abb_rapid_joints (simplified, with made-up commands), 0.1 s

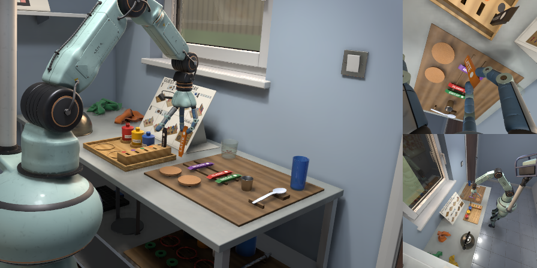R joints -11 30 96 -1 48 12, 523 102 158, 2 0 -100, 100 0 2, 89, tips 0 -116 124, 18 10 148, -18 9 147. Torso joints 319. Base. Camera -398 -1020 560, 64 71 -28, 75 -66 5
MoveAbsJ [-11.2,30.5,95.5,-1.4,48.4,11.8], v10, fine, tool0;
g_MoveTo 88.6;
Set_thumb [0.0,-115.9,123.7];
Set_index [18.2,10.2,147.5];
Set_middle [-18.0,9.0,146.9];
Set_torso [319.2];
Set_base [0.0,0.0,0.0];

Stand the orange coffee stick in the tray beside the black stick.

MoveAbsJ [-15.7,24.6,98.9,-3.5,47.0,16.7], v400, fine, tool0;
g_MoveTo 87.1;
Set_thumb [0.0,-115.6,124.1];
Set_index [17.6,9.9,147.2];
Set_middle [-17.1,8.7,146.7];
Set_base [-0.1,0.0,0.0];
